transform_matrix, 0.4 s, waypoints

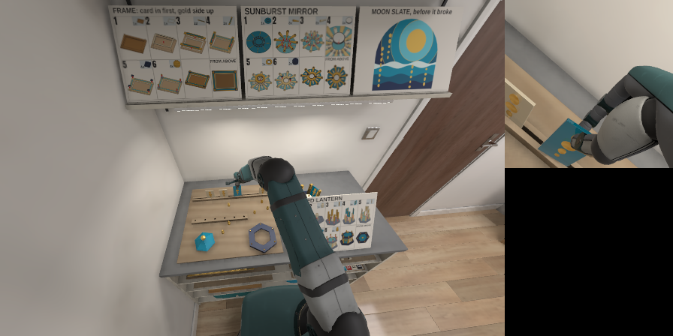R 693 272 939, -3 12 -99, 98 20 0, 0, tips 15 39 124, 16 54 125, 6 44 67. Base. Camera 23 174 1706, 74 1 -68, 1 -100 0
matrix: -0.203 0.979 -0.028 0.693 0.971 0.205 0.124 0.272 0.127 -0.002 -0.992 0.939; gripper: 0.000; thumb: 0.015 0.039 0.124; index: 0.016 0.054 0.125; middle: 0.006 0.044 0.067
base: 0.000 0.000 0.000

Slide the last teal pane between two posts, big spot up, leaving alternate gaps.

matrix: 0.171 0.977 -0.125 0.689 0.956 -0.134 0.261 0.193 0.239 -0.164 -0.957 0.981; thumb: 0.016 0.043 0.122; index: 0.017 0.051 0.124; middle: 0.006 0.043 0.067
